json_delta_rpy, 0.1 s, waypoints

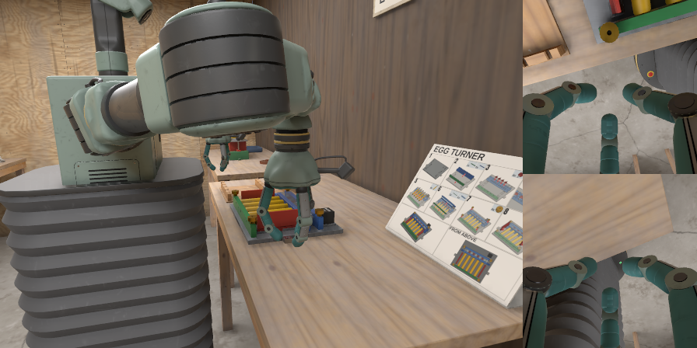R 340 -297 164, 0 0 -100, -81 -59 0, 30, tips 0 -23 147, 20 12 147, -20 12 147. L 286 400 163, 0 0 -100, 25 -97 0, 30, tips 0 23 147, 20 -12 146, -20 -12 146. Base. Camera 170 -808 387, 22 95 -21, 97 -23 -2

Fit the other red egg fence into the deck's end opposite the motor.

{"done": true}
